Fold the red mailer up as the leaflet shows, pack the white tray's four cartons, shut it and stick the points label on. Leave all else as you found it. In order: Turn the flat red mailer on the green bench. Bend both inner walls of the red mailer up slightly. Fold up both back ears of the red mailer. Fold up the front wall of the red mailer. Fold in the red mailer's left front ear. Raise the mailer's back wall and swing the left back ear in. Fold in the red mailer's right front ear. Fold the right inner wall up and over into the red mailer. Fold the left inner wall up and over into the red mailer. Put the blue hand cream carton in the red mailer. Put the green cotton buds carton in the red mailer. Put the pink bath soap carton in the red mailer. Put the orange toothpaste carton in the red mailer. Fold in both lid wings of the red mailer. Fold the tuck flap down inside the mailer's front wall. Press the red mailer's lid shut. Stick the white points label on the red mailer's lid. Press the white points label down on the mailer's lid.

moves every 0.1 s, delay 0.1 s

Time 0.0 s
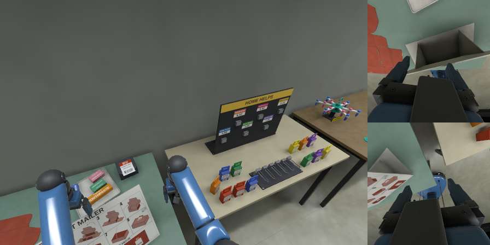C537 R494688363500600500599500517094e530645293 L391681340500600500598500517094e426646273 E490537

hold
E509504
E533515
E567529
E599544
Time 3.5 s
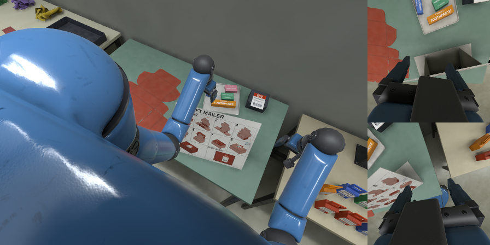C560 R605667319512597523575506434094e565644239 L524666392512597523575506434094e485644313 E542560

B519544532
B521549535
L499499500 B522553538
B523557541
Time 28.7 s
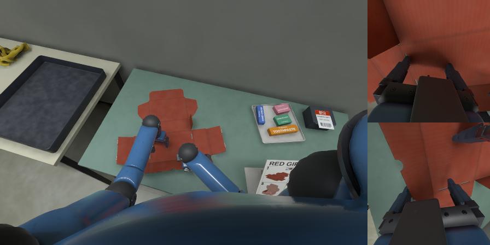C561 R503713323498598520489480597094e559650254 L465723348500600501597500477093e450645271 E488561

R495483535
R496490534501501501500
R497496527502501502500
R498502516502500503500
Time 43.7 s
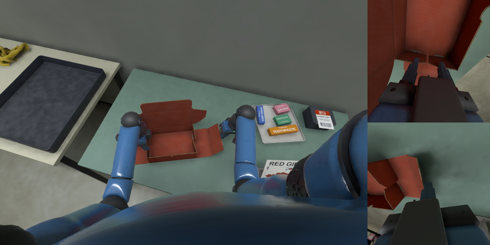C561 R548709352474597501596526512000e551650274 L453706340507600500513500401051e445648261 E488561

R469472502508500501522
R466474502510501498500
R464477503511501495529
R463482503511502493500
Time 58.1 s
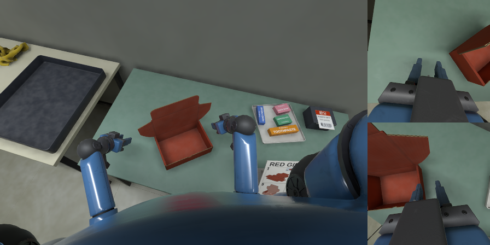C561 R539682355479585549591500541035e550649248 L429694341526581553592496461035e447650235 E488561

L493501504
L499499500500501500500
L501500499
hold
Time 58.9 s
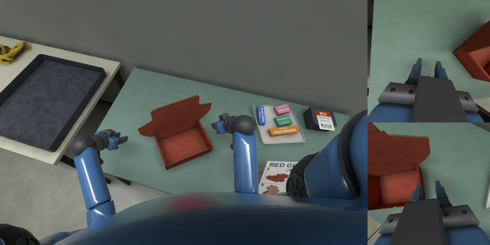C561 R540682354479585549591500541035e551649248 L427695343530580552589496455035e445650241 E488561

B484467525
B482462528
B481461529
B482462529
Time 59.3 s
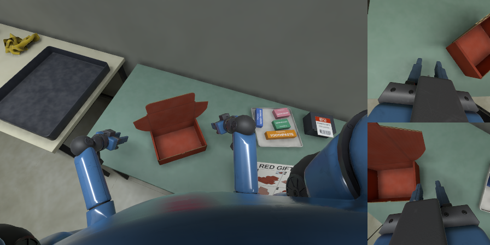C561 R539682355479585549591500541035e547649249 L426694344529580552589496455035e441650243 E488561

B484467526
B487473521
B491482515
B495491508
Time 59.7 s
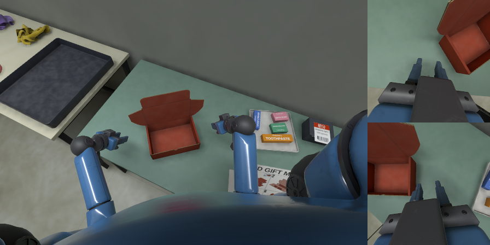C561 R539682355478585549591500541035e548649248 L426694344529580552589496455035e442650242 E488561

hold
hold
hold
hold
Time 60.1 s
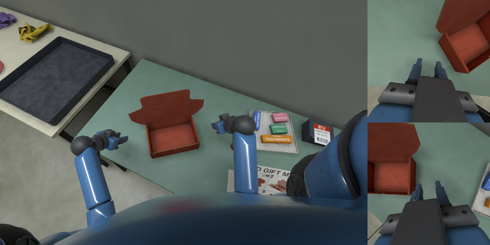C561 R539682355479585549591500541035e550649248 L426694343529580552589496455035e445650241 E488561

hold
R502500501 B500500500
R502499507498503497500 L501499500
R501497515496508492500
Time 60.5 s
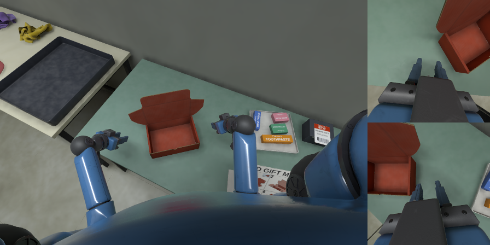C561 R539682355479585548592499540035e549649249 L426694344529580552589496455035e444650242 E488561

R499495527494513486500
R499491536493518481524
R503485536494520478500
R509481532495521477500
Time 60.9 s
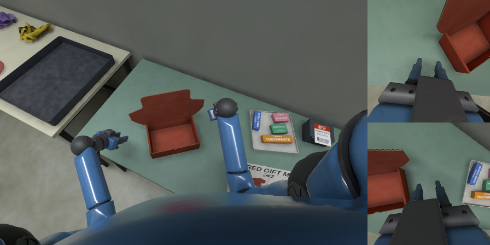C561 R540679368510590542596480520035e550650265 L426694344529580552589496455035e444650241 E488561

R520478527494523478500
R529480524493523482500
R537498524489521490500
R544518524487519499500
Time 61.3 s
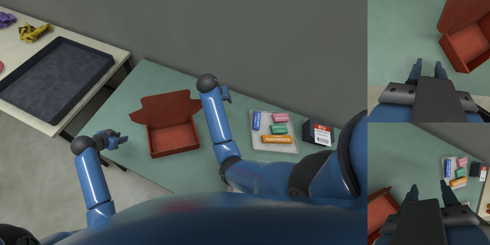C561 R549671380547585523588453492059e542646290 L426694344529580552589496455035e444650241 E488561

R547531519488515507500
R548537511491510513500
R549537502495507515500
R549535497498505516500
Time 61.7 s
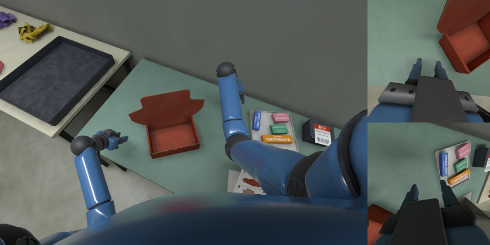C561 R570685387539592498590461481059e547638307 L426694343529581552589496455035e444650241 E488561

R550533493501503517500 L500499499
R550531491502502516500
R550530490503502515500
R547527491503502515500
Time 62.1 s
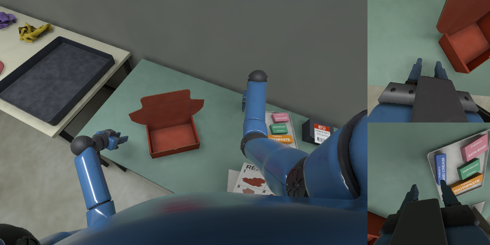C561 R592699384515599497596484476059e561637309 L426694344529580552589496455035e444650242 E488561

R536520493503502511500
R523512495502501507500
R510505497
R502501499501500501500
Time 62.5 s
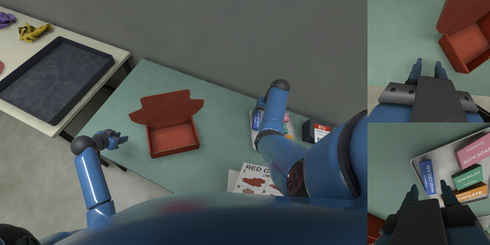C561 R605707381500600500596500474059e572634310 L426694344529580552589496455035e444650241 E488561

hold
hold
R499508500
R498518499499500499500
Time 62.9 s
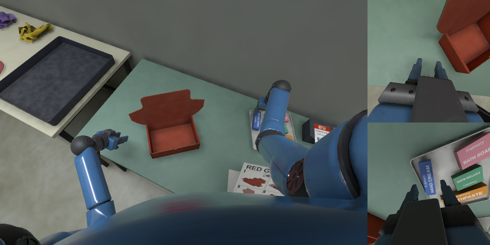C561 R606708381500600501596501474059e573634310 L426694344529580552589496455035e444650241 E488561

R499522499 L500499500
R499522500500501499473
R499518500
R500511500 L500500500
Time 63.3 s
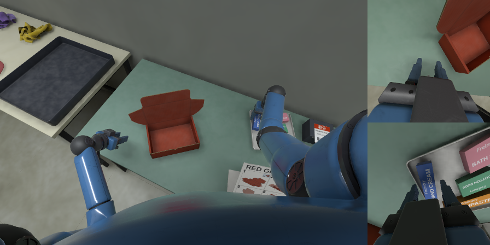C561 R605718381501600499596499473059e573632312 L426694344529580552589496455035e444650241 E488561

R501504500
hold
hold
hold
R499500500500500500496
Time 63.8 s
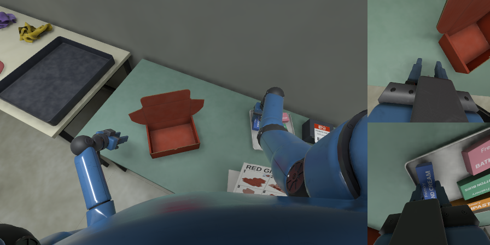C561 R605719381501600500596499473034e574631314 L426694344529580552589496455035e444650241 E488561

hold
hold
hold
R500490500
R499477500499499500500 L500499500
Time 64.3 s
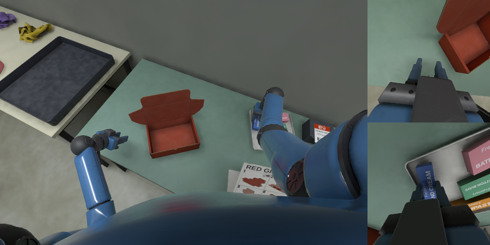C561 R605719381501600499596499473034e574631314 L426694344529580552589496455035e444650241 E488561

R489464505494495498500 L500499500
R477456510489492494500
R462460514488490490500
R450470514489489486500
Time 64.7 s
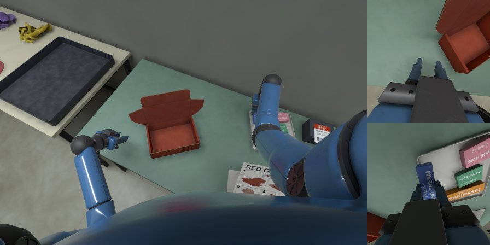C561 R598703384508599490598491482034e569632315 L426694344529580552589496455035e444650242 E488561

R445477506492488482500
R445479495496488480500
R448482481499487479500
R452484470502486479500
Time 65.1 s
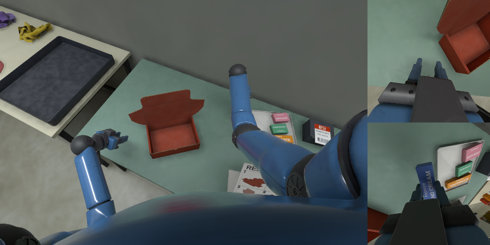C561 R575693384537592484593463501034e554634315 L426694343529581552589496455035e444650241 E488561

R456488461505486484500
R459491457506486490500
R460496454507486498500
R459500454508486506500
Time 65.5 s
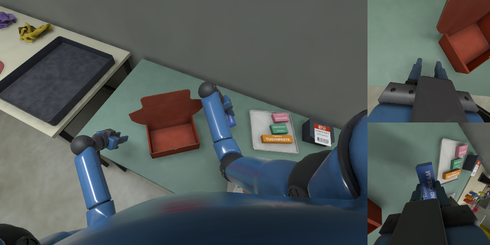C561 R555688368557582502581444516034e543645293 L426694344529580552589496455035e444650242 E488561

R455504459507488517500
R449508468505491525500
R444509485500495528500
R439509501494499527500
